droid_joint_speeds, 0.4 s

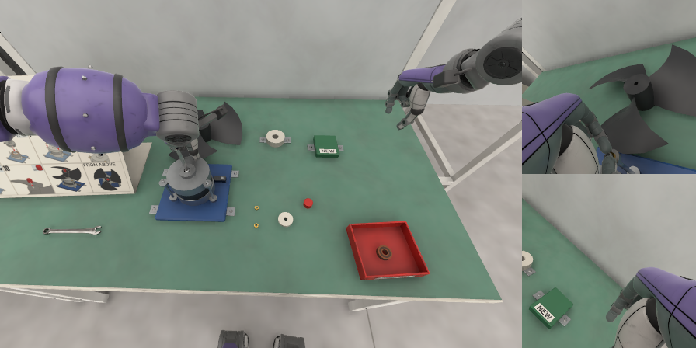R joints 86 64 -71 104 65 -61 29, 530 -268 202, 0 0 -100, 97 23 0, 22, tips 15 21 124, 15 73 126, 7 43 74, -10 40 66. L joints 99 48 -108 112 44 -84 121, 476 214 89, 0 -7 -100, -71 -70 5, 0, tips 18 -34 106, 19 -55 108, 6 -44 68, -10 -41 60. Torso joints 502. Base. Head 4 55. Camera 115 5 536, 57 4 -82, 8 -100 0

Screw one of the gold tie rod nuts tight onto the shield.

[0.00, 0.00, 0.00, 0.00, 0.00, 0.00, 0.00, 0.77, 0.000, 0.000, 0.000, 0.000, 0.000, 0.000, 0.000, 0.000, 0.000, 0.000, 0.000, 0.000, 0.23, 0.40, -0.30, 0.00, 0.00, 1.34, -1.68, 1.00, 0.003, -0.005, -0.001, 0.001, 0.002, 0.000, 0.000, 0.000, -0.009, 0.000, -0.003, -0.009, 0.000, 0.000, 0.000, 0.000, 0.00, 0.00]
